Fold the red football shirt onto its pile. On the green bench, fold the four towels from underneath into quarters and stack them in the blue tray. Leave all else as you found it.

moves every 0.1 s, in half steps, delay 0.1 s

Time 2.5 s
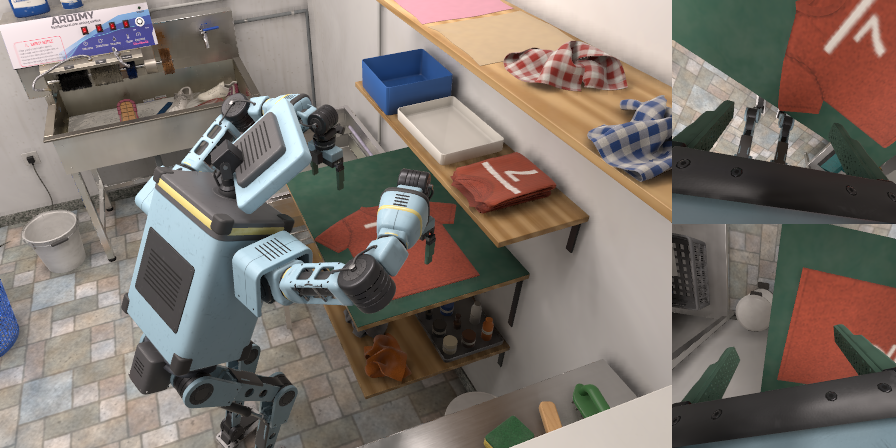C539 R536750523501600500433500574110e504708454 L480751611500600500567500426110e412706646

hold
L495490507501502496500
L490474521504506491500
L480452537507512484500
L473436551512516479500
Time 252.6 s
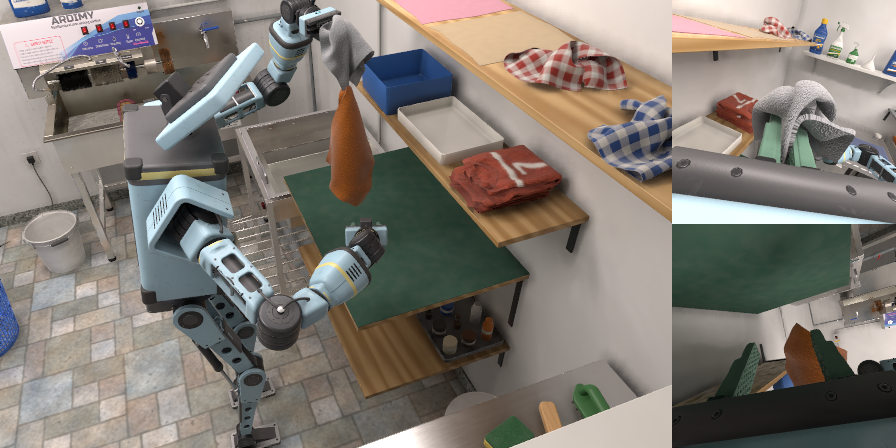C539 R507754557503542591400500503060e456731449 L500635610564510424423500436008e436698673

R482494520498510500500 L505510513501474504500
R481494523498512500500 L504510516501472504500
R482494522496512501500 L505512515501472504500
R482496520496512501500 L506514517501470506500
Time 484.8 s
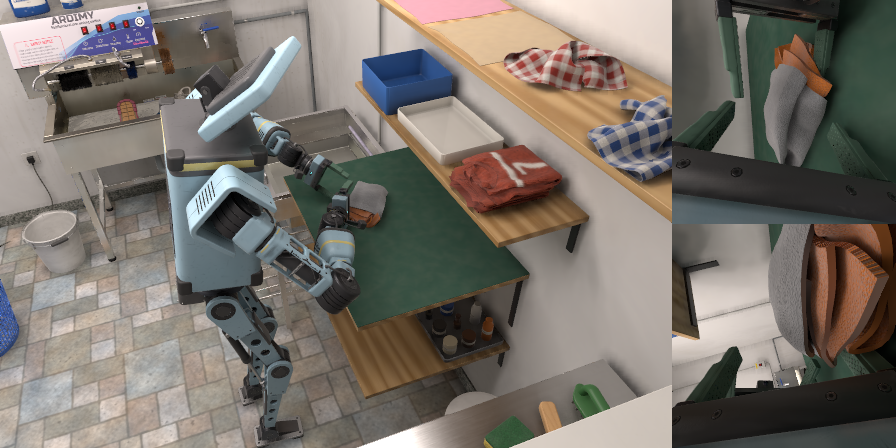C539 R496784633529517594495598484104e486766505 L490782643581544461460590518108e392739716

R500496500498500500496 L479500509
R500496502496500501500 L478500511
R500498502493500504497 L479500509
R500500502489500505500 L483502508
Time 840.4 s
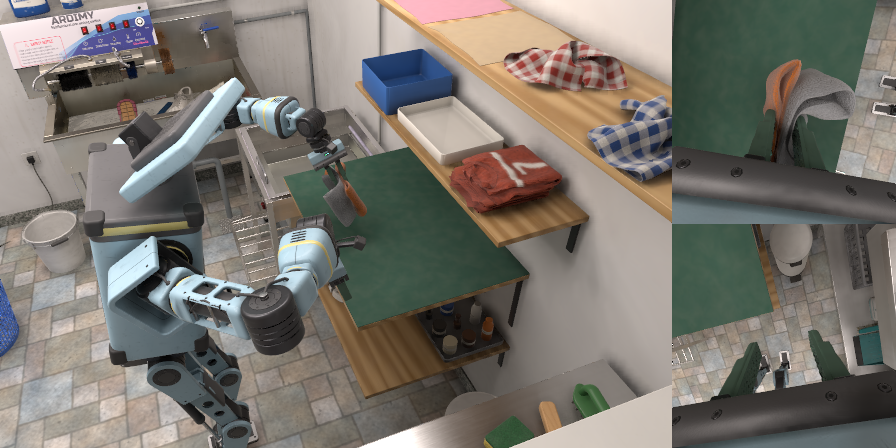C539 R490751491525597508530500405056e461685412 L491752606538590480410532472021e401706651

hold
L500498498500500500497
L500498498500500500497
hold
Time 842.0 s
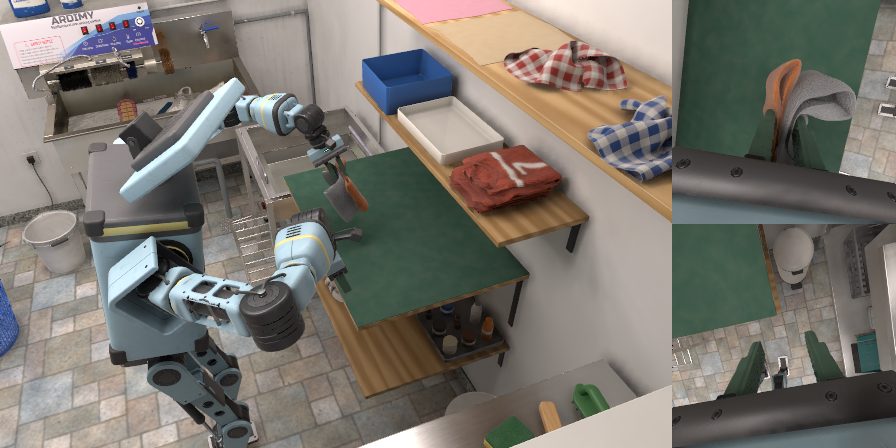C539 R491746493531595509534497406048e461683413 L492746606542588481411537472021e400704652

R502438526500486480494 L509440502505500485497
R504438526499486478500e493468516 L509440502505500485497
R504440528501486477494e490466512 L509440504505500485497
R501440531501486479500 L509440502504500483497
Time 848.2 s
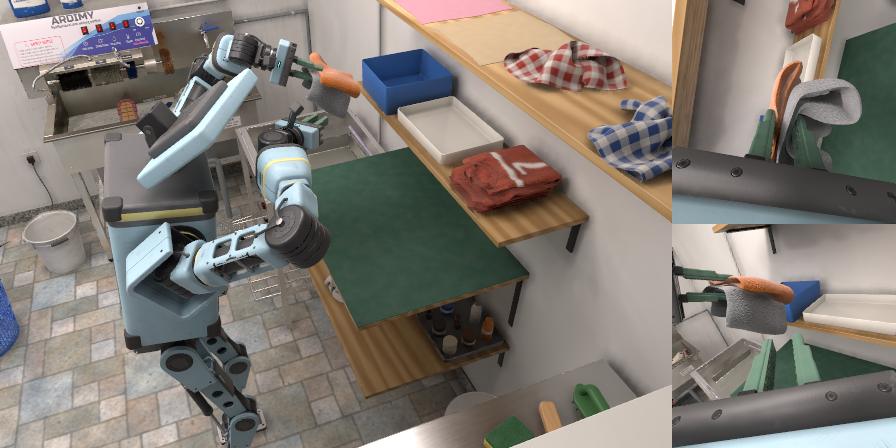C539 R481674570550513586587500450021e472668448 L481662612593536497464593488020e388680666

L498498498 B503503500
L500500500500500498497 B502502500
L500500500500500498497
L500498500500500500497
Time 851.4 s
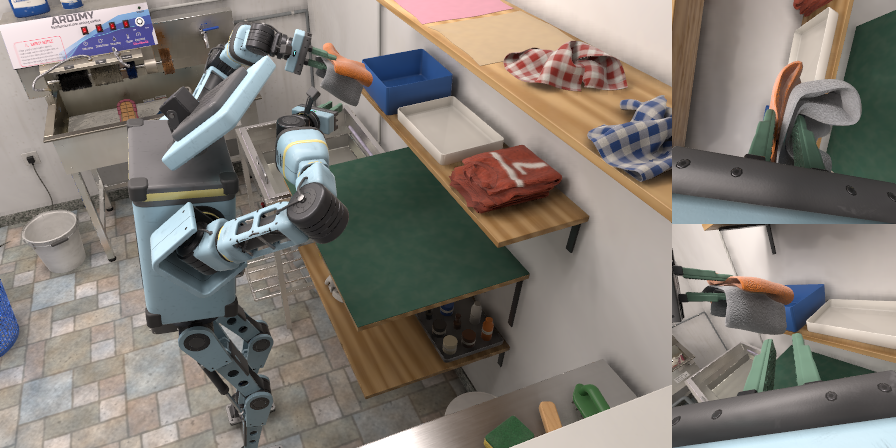C539 R491674587550513586586500450021e481668465 L491662630593536497464592489020e398680683

B507507500
B507507500
B507507499
B507507499
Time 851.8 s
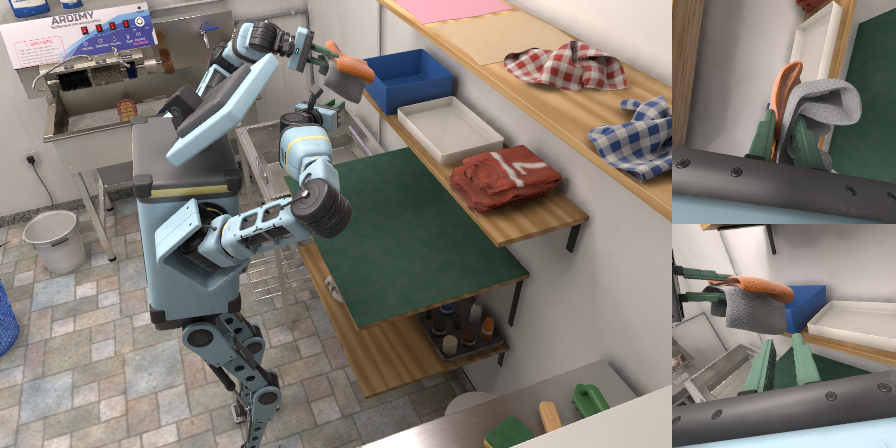C539 R493674591550513586586500450021e483668469 L493662633593536497464592489020e400680687

B507507500
B507507500
B507507500
B506506500
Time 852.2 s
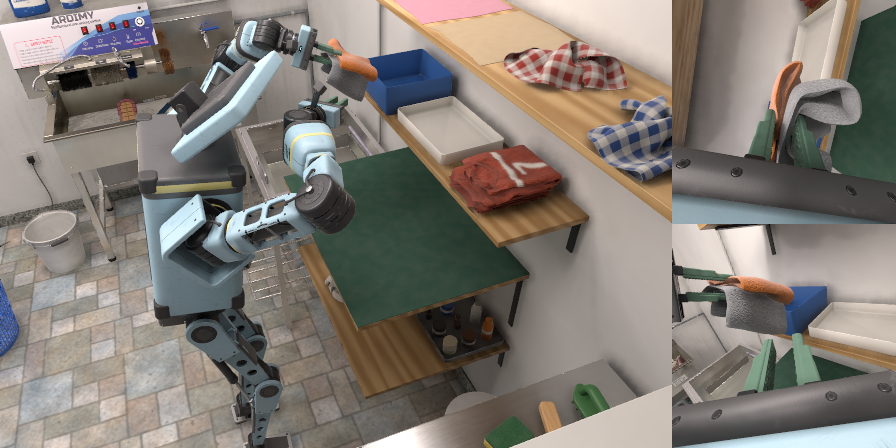C539 R495674595550513586586500450021e485668472 L495662637593536497464592489020e402680691

B505505500
B504504500
B504504500
hold
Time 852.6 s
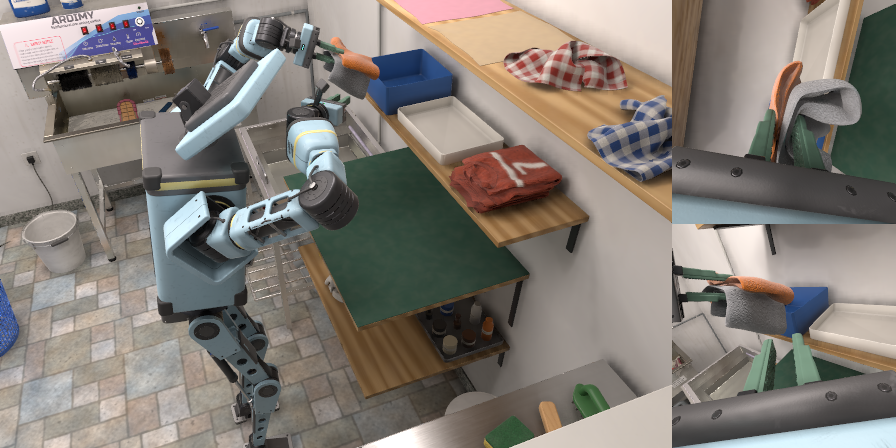C539 R496674597550513586586500450021e486668475 L496662639593536497464592489020e404680694

B502502500
hold
hold
B501501500
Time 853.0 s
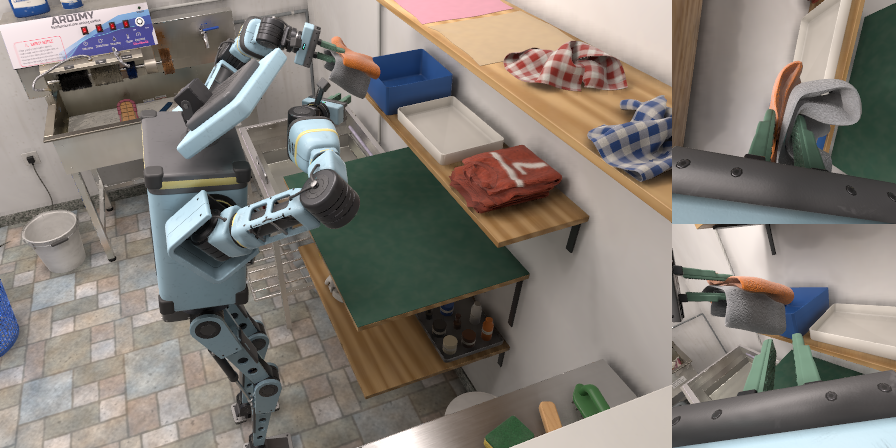C539 R497674598550513586586500450021e487668477 L497662640593536497464592489020e404680695

B503503500
B504504500
B505505500
B506506500
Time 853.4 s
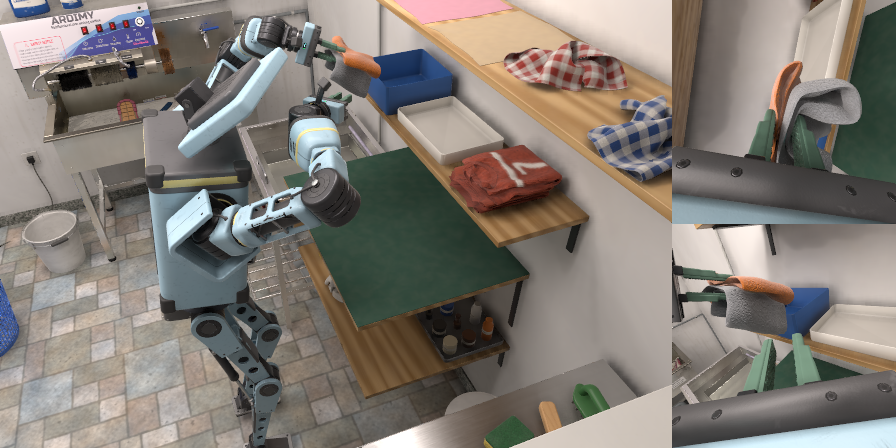C539 R497674600550513586586500450021e488668478 L497662642593536497464592489020e405680696

B506506499
B507507499
B507507500
B507507500
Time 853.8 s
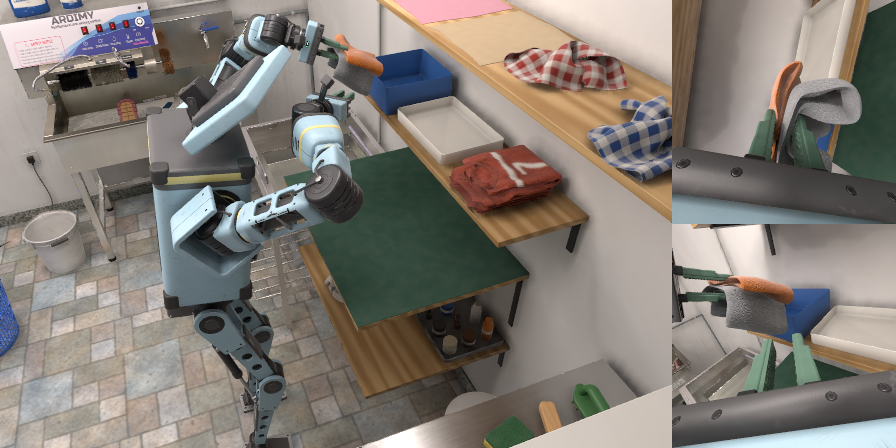C539 R499674603550513586586500450021e489668481 L499662645593536496464592489020e407680699

B507507500
B507507500
B507507500
B506506500
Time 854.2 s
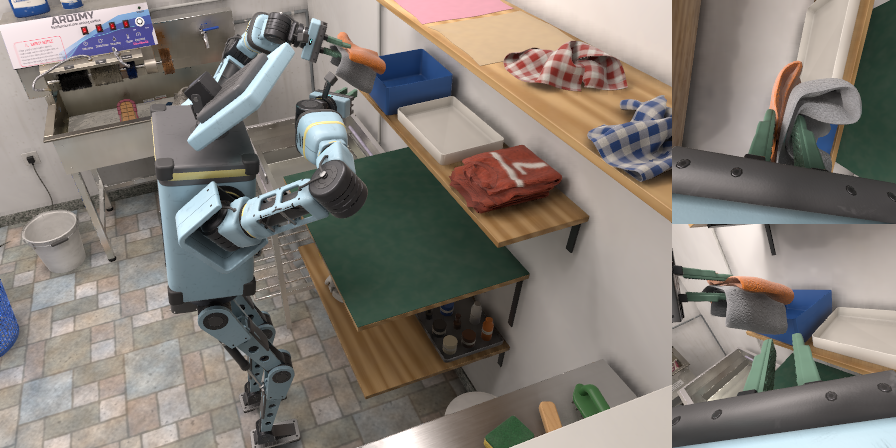C539 R501674607550513586586500450021e491668485 L501662649593536496464592489020e409680703

B505505500
B505505500
B504504500
B503503500
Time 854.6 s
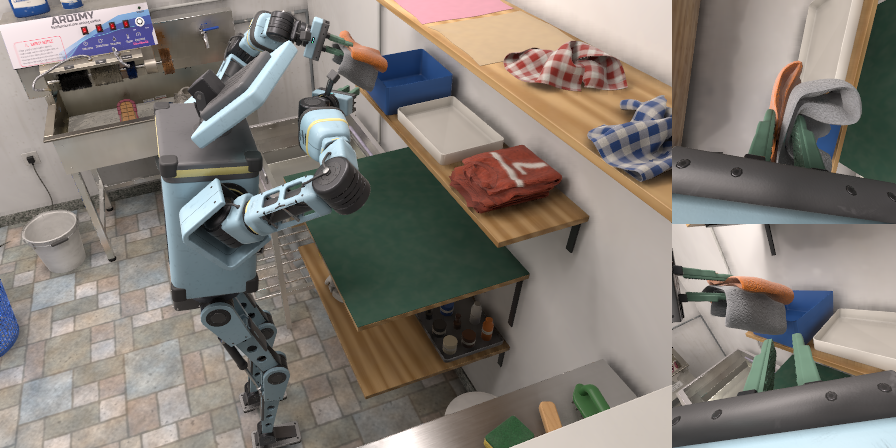C539 R503674610550513586586500450021e493668488 L503662652593536496464592489020e410680706

hold
hold
B500501500
B502502500
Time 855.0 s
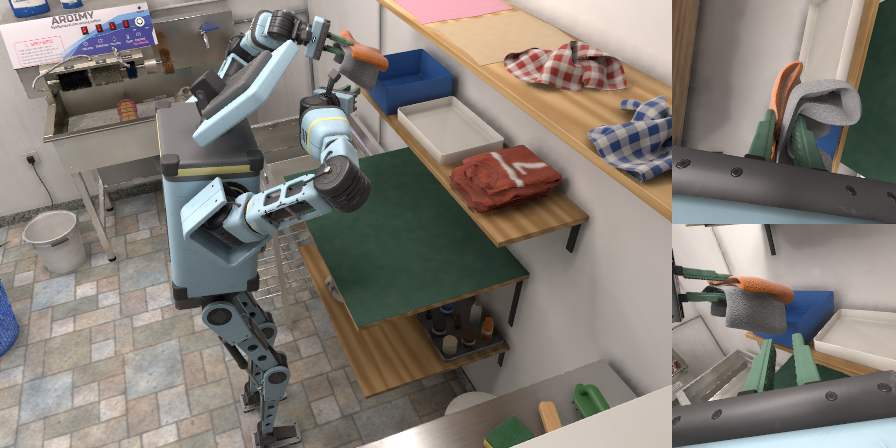C539 R503674611550513586586500450021e494668489 L503662653593536496464592489020e411680707

B503503500
B504504500
B505505499
B506505499
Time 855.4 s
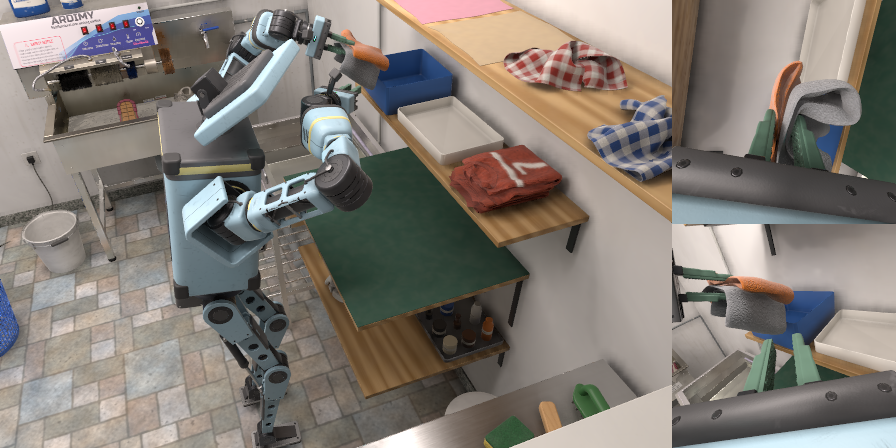C539 R504674612550513586586500450021e494668490 L504662655593536496464592489020e412680709

B506506500
B506507500
B507507500
B507507500
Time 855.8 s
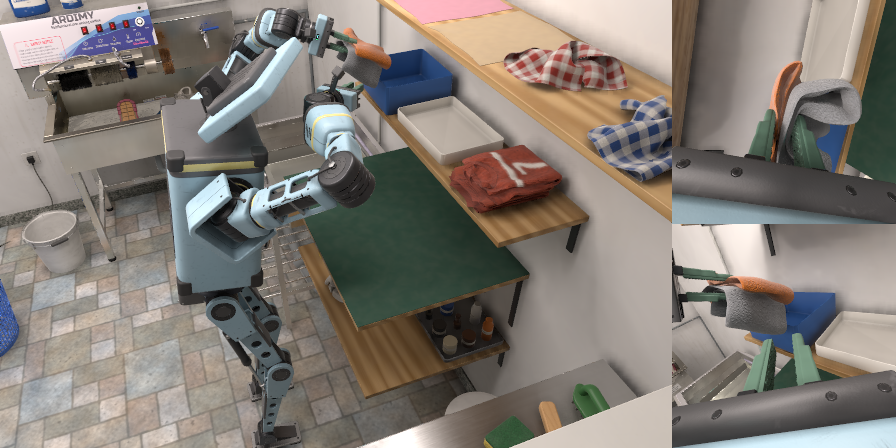C539 R506674616550513585586500449021e496668493 L506662658593536496464592489020e414680712

B507507500
B507507500
B507507500
B507507500
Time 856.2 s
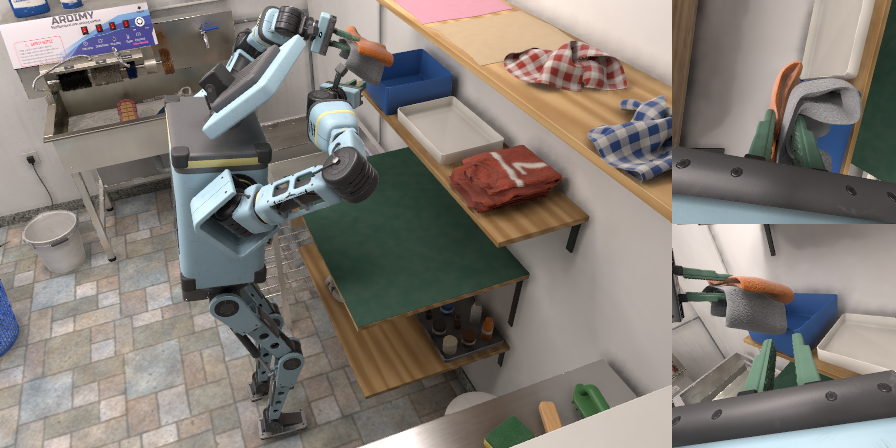C539 R508674619550513586586500449021e498668497 L508662661593536496464592489020e416680716

B506506500
B505505500
B504504499
B503503499
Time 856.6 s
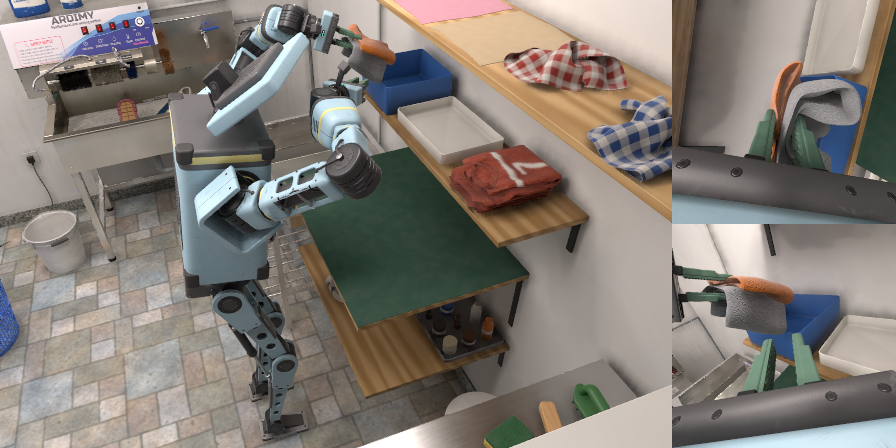C539 R510674623550513585586500449021e500668501 L510662665593536496464592489020e417680719

B502502500
hold
B501501500
B502501500
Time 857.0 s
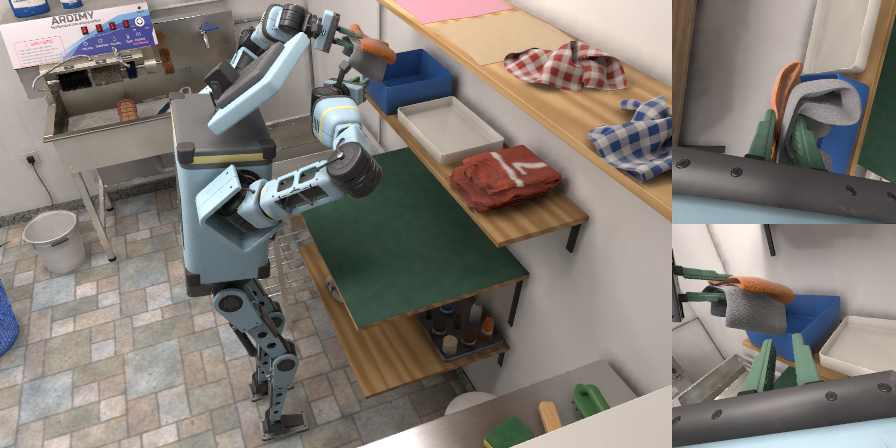C539 R510674624550513585586500449021e500668502 L510662666593536496464592489020e418680720

B503503500
B504504500
B505505500
B506506500
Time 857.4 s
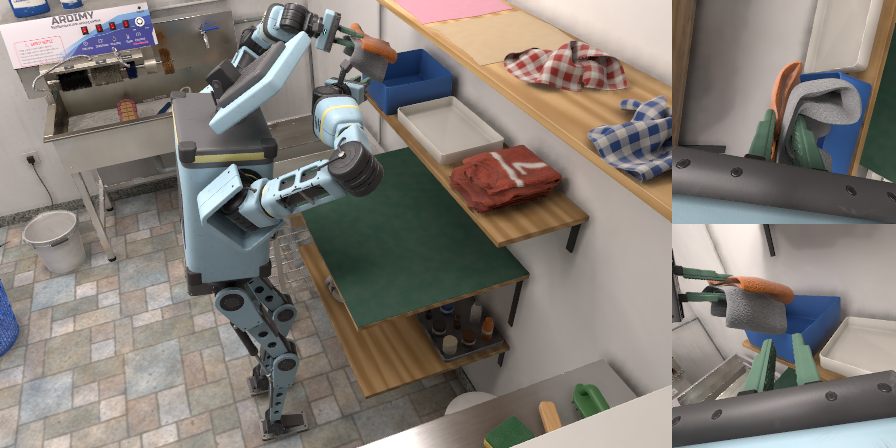C539 R511674625550513585586500449021e501668503 L511662667593536496464592489020e419680722

B506507500
B507507500
B507507500
B507507499
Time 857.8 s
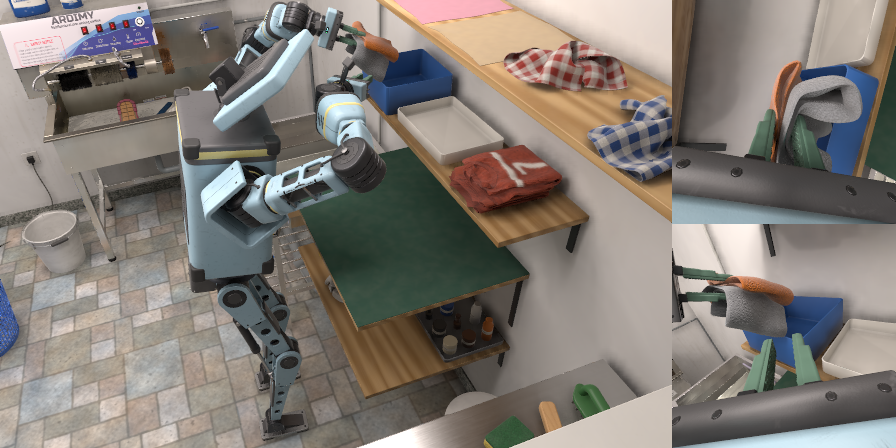C539 R513674629550513585586500449021e503668506 L513662671593536496464592489020e421680725

B506506499
B506505500
B505505500
B504504500
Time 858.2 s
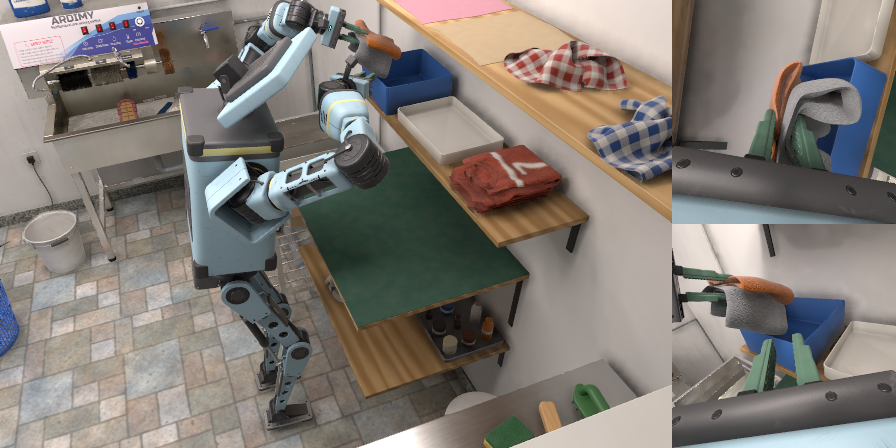C539 R515674632550513585586500449021e505668510 L515662674593536496464592489020e423680728

hold
B501501500
hold
hold
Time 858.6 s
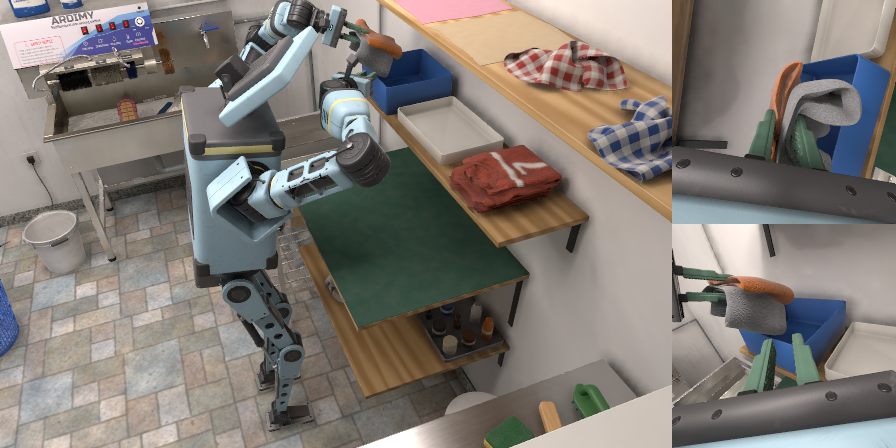C539 R516674633550513585586500449021e506668511 L516662675593536496464592489020e424680730

hold
L500500500500500500500
hold
hold
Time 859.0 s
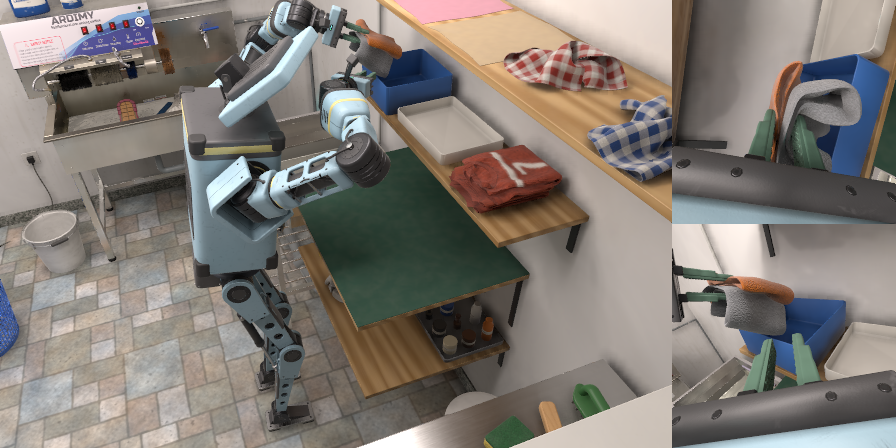C539 R516674633550513585586500449021e505668511 L516662675593537496463592489020e424680730

hold
hold
hold
hold
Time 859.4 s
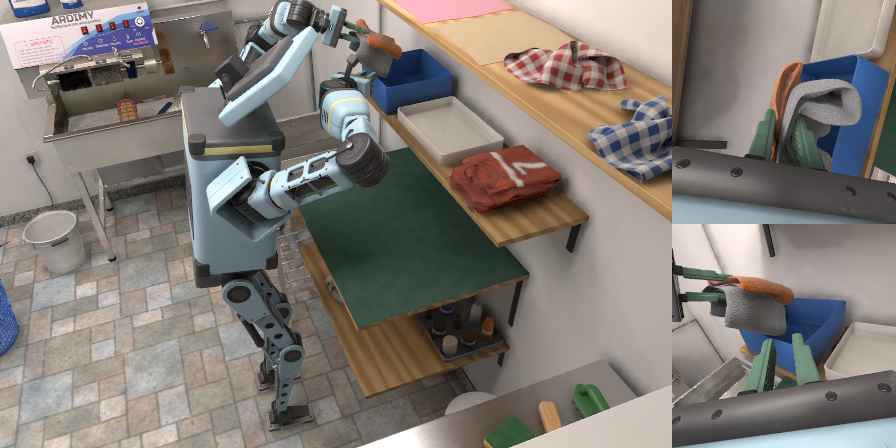C539 R516674633550513585586500449021e505668511 L516662675593537496463592489020e424680730

hold
hold
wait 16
L509502502
L519504504
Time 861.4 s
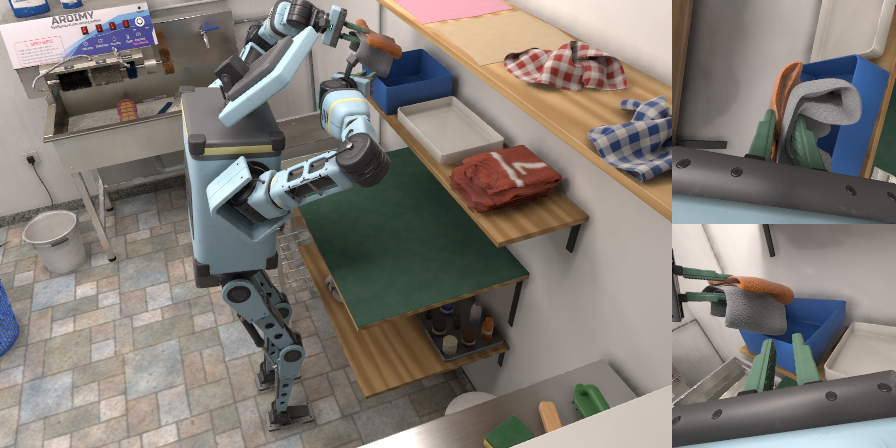C539 R516674633550513585586500449021e505668511 L516662675593537496463592489020e424680730

L530506508500500500500
L537508510
L541508509500500500500
L541508509500500500500
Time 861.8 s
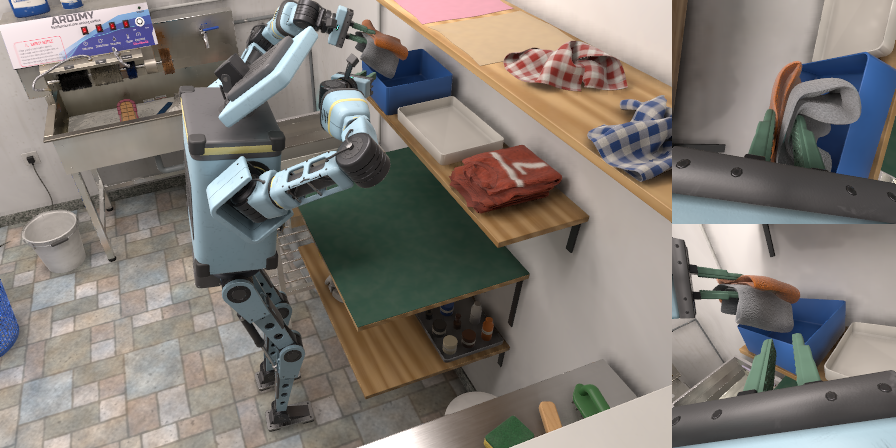C539 R516674633550513585586500449021e505668511 L522663676593537496463592488020e427681729

L541508509
L539508510500500500500
L539510508
L539510510500498502500
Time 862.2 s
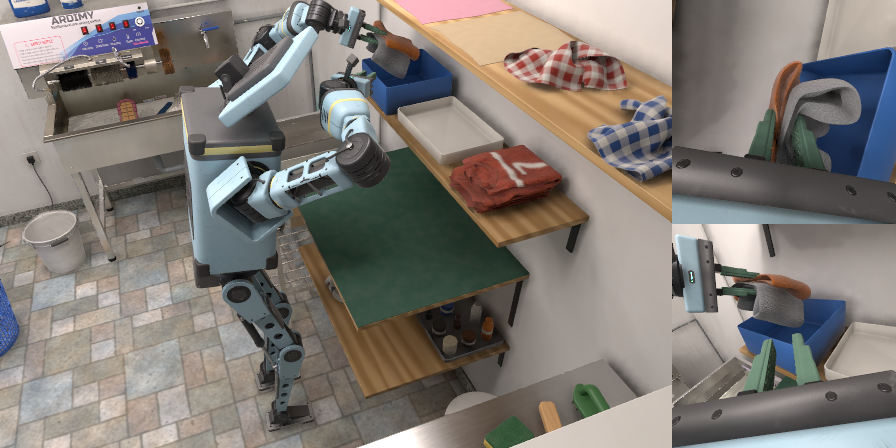C539 R516674633550513585586500449021e505668511 L531665678592538496462592488020e432682727

R501500506498502500500 L539514508499500504500
R503502512497506503500 L537518508496500509500e518496490
R504504518495508505500 L535524511496500511500
R503504524495510505500 L533524509496500511500
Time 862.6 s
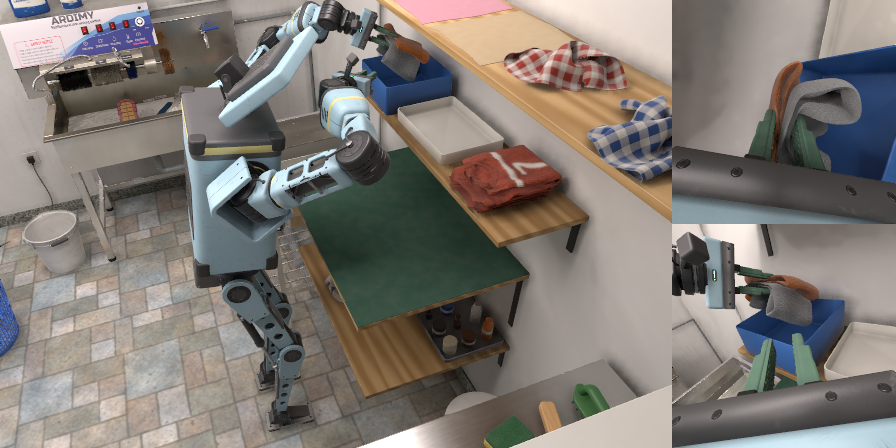C539 R516674634552515584585500447021e505667513 L539669680591542496458590487021e437682725

R506502525493512506500 L533526509496500511500
R506504525494512508500 L533524509497500513500
R505504523494512508500 L530524508497500513500
R503504524493512506500 L528526506495500513500
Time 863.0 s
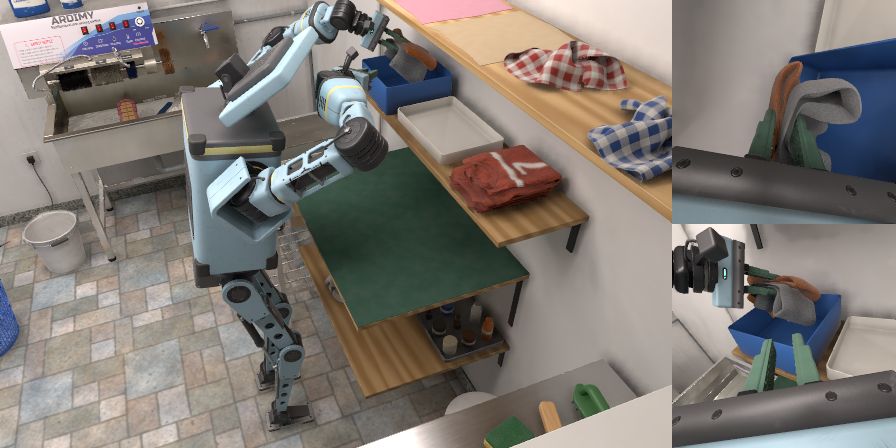C539 R517675639558521579580501441021e505663522 L546674682586550494450585485021e442682722

R503502524493512506500e487476542 L522524505495500515500
R504504526493512506500e488478538 L518520506495500515500
R505502523493512506500e488482540 L513518503495500515500
R505506523493512506500e491488543 L513524503494498518500
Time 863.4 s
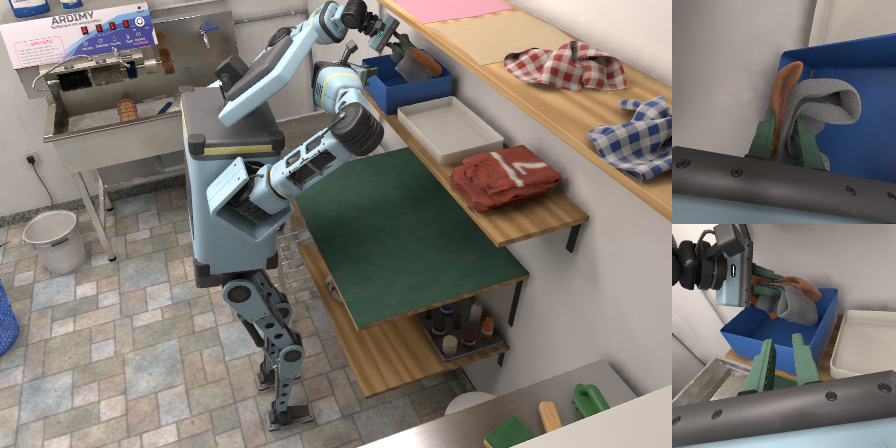C539 R518675645563528572575502434021e503658531 L552678683581558492442579482021e446682719

R505504523495512505500e489488543 L513518503494500518500
R505504523494512508500e487488544 L511516504496500517500
R505502523494512508500e485488544 L511518504496500517500
R503502524493512506500e485488542 L509518502496500517500
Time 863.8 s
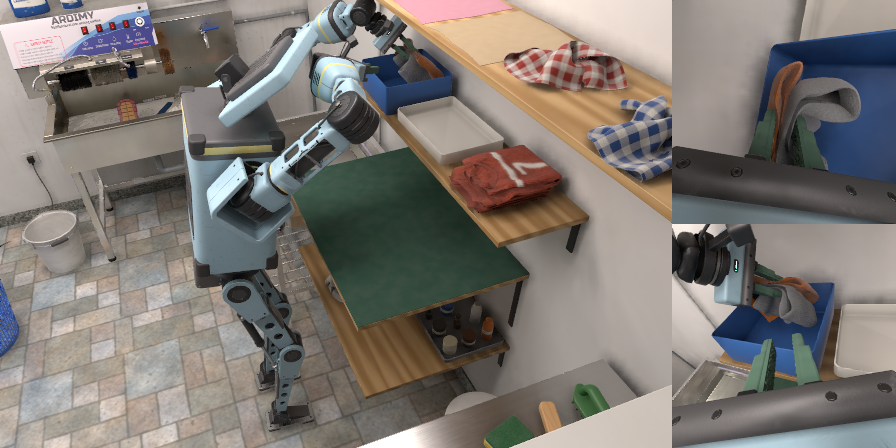C539 R520677650568535565568502427021e501656540 L554683684573568490432570479021e451682715

R503504524493512506500e485492544 L509516502495500513500
R503504524493512506500e486494540 L506510501496500509500
R501498524495510505500 L502498502499500504500
R505508523493510506500 L500506500
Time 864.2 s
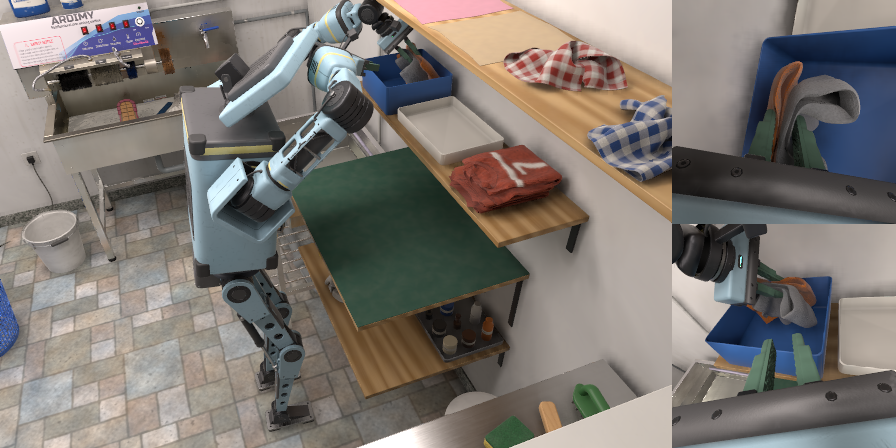C539 R520677655572541556561501421021e497654549 L556686685566574488426563477020e455681712

R504502520495510505500
R501502512497508503500e499510525
R499502506e504510516
hold
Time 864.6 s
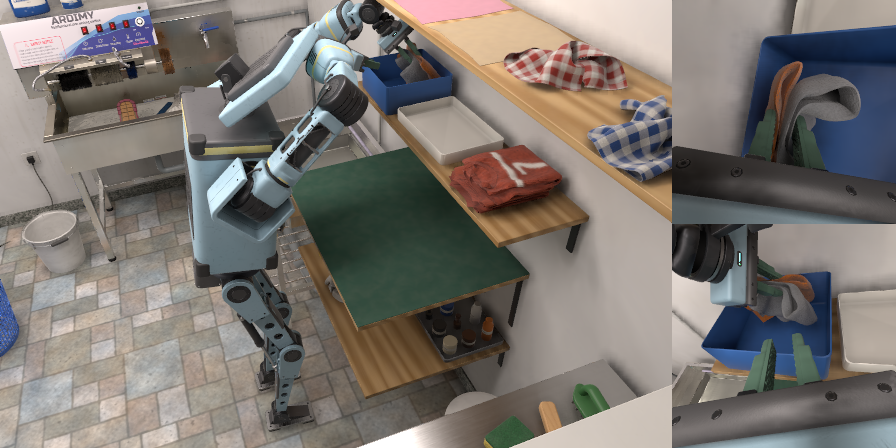C539 R521678659574546550556500417021e496655556 L556687685566575488425562477020e455681712

hold
hold
hold
hold
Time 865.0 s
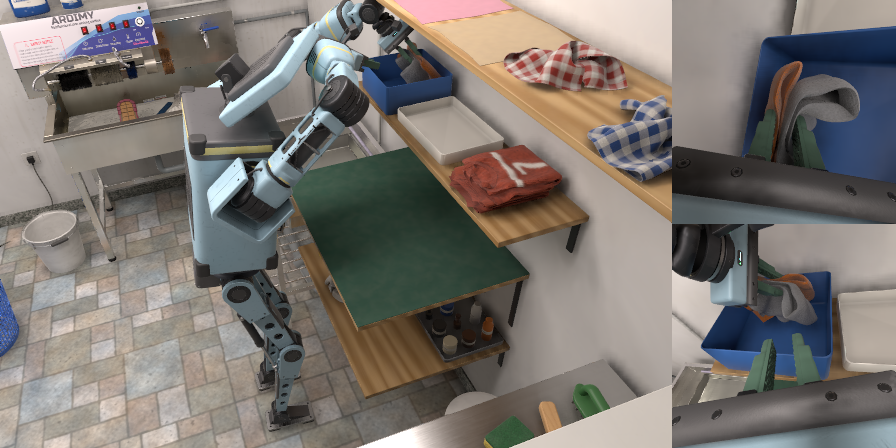C539 R521678659574546549556500417021e496655557 L556686685566574488425562477020e455681712

L498502502
L498502502
hold
hold
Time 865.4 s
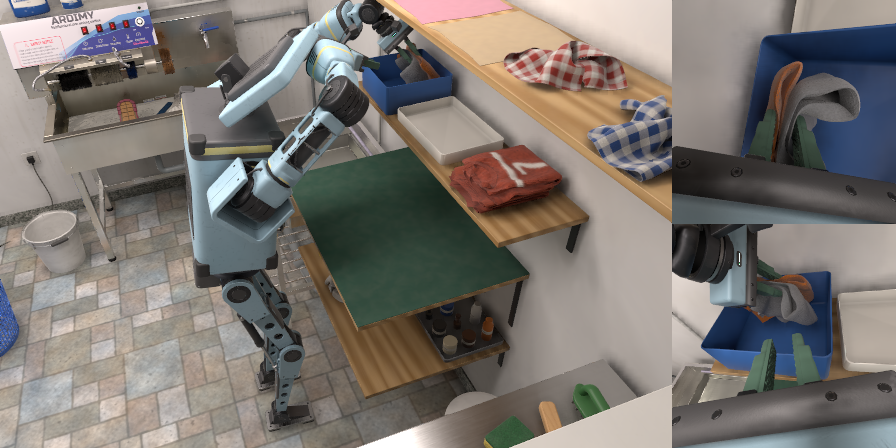C539 R521678659574546549556500417021e496655557 L556687685566574488425562477020e455681712

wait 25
L504500501
L509500504
L515500505498500502500
L518500506
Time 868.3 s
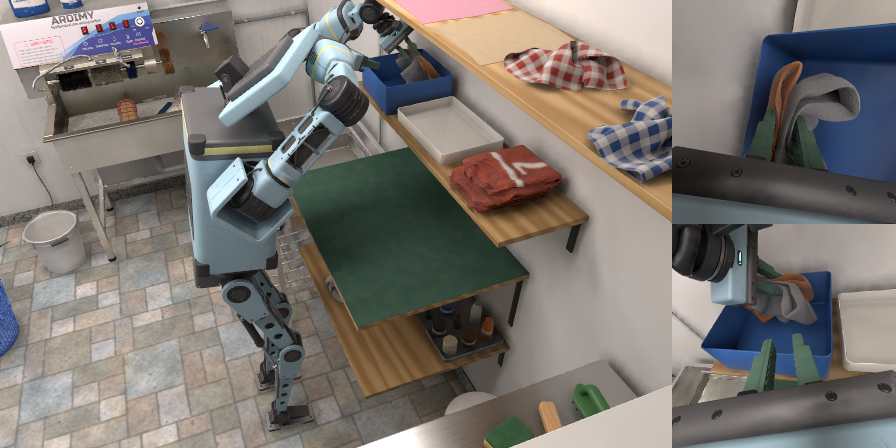C539 R521678659574546549556500417021e496655557 L557687686566575488425562477020e455681711

L520500508
L520500508500500502500
L520502506
L518502506
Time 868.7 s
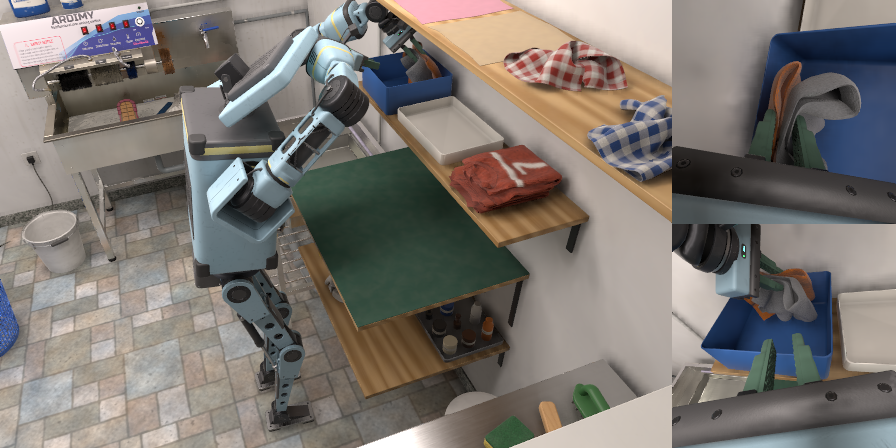C539 R521678659574546549556500417021e496655557 L561687687565575487424561477021e459681708

L516506507499500504500
L512510506497500507500
L505516503498498509500
L500518502498498509500
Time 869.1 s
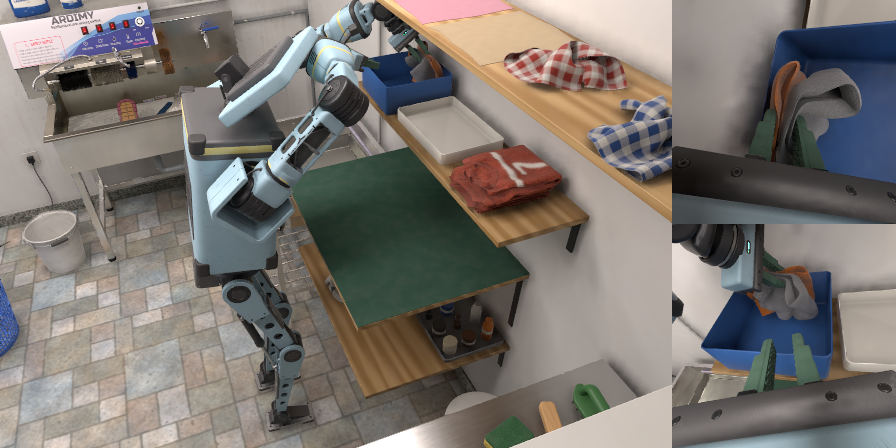C539 R521678659574546549556500417021e496655557 L565688688563577487423559476021e462681704

L496518499496500509500
L490518500496500511500
L484516500496500511500
L481514498496500511497
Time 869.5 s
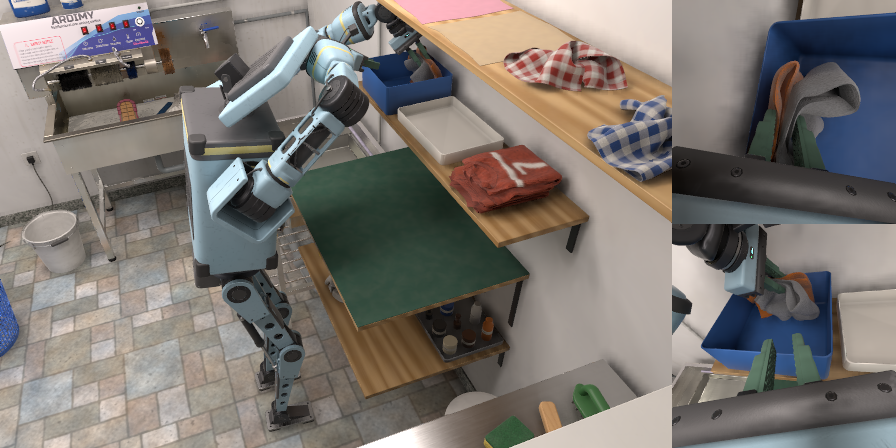C539 R521678659574546549556500417021e496655557 L564692688557580485419553475020e463682703

L479512497498500511497
L479512497498500511497
L483510498498500509497
L487508497497500507497
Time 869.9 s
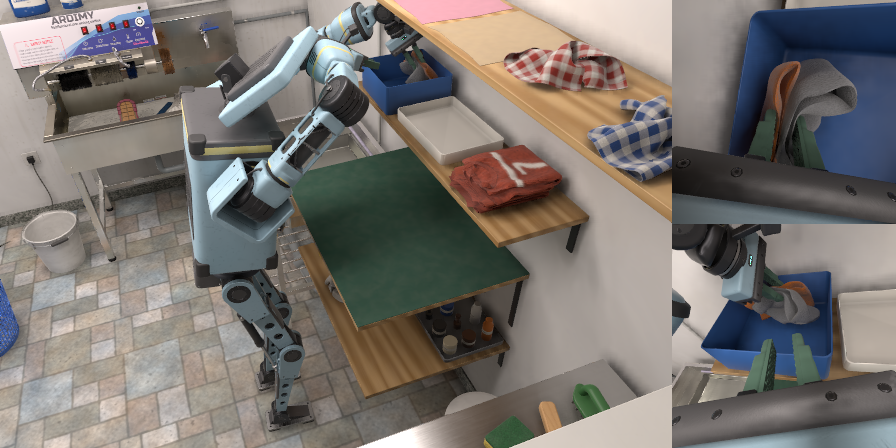C539 R521678659574546549556500417021e496655557 L560695688552584484416547474020e462682704

L494504499499500504497
L498502500498500502497
L500500500498500500497
L500500500500500500497e496492501
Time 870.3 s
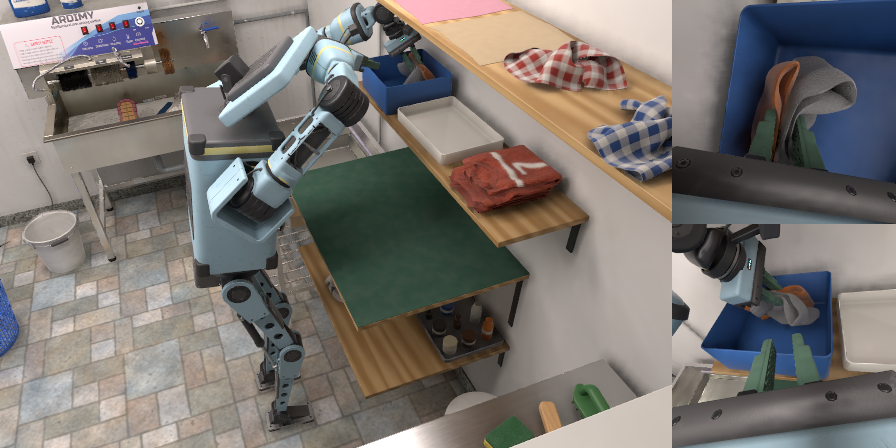C539 R521678659574546549556500417021e496655557 L558696688549585483414544474020e462683705

L500500500500500502497
L498498500500500502497
L500500500500500500497
L500500500500500500497
